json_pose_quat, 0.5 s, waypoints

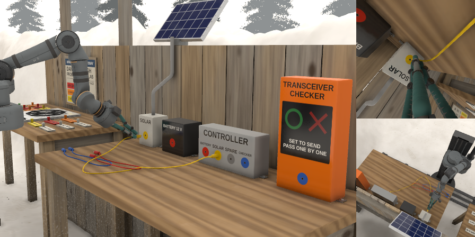R 665 -8 62, 79 -6 -61, -61 4 -79, 9. Base. Camera -397 -1595 452, 63 76 -16, 77 -64 0
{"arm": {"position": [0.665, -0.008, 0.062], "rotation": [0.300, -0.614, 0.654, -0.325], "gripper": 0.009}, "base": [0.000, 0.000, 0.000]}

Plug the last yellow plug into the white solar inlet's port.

{"arm": {"position": [0.672, -0.006, 0.066], "gripper": 0.000}, "base": [0.000, 0.000, 0.001]}
